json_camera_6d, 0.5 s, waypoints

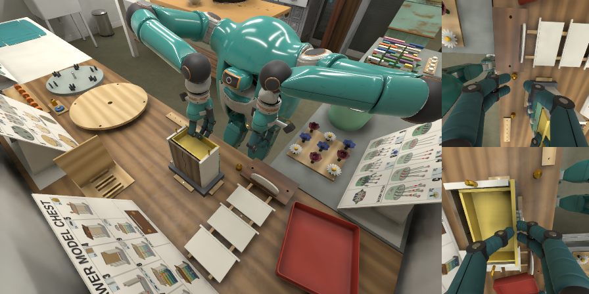R -63 -41 682, -1 66 76, 65 -57 50, 1, tips 0 -10 145, 12 8 147, -12 8 147. L 118 -6 643, -2 65 76, -65 56 -50, 21, tips 0 22 145, 12 -16 147, -12 -16 146. Base. Camera 668, 1 -65 -76
{"right": {"position": [-0.063, -0.041, 0.682], "rotation": [-0.759, -0.498, 0.419, 0.651, -0.568, 0.504], "gripper": 0.001, "thumb": [0.000, -0.010, 0.145], "index": [0.012, 0.008, 0.147], "middle": [-0.012, 0.008, 0.147]}, "left": {"position": [0.118, -0.006, 0.643], "rotation": [0.756, 0.507, -0.415, -0.655, 0.563, -0.505], "gripper": 0.021, "thumb": [0.000, 0.022, 0.145], "index": [0.012, -0.016, 0.147], "middle": [-0.012, -0.016, 0.146]}, "base": [0.000, 0.000, 0.000]}

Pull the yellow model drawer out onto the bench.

{"right": {"position": [-0.062, -0.082, 0.635], "rotation": [-0.759, -0.498, 0.419, 0.651, -0.567, 0.505], "gripper": 0.000, "thumb": [0.000, 0.006, 0.138], "index": [0.012, -0.004, 0.142], "middle": [-0.012, -0.005, 0.141]}, "left": {"position": [0.118, -0.006, 0.643], "rotation": [0.756, 0.507, -0.415, -0.655, 0.563, -0.505], "gripper": 0.016, "thumb": [0.000, 0.017, 0.145], "index": [0.012, -0.017, 0.146], "middle": [-0.012, -0.017, 0.146]}, "base": [0.000, 0.000, 0.000]}
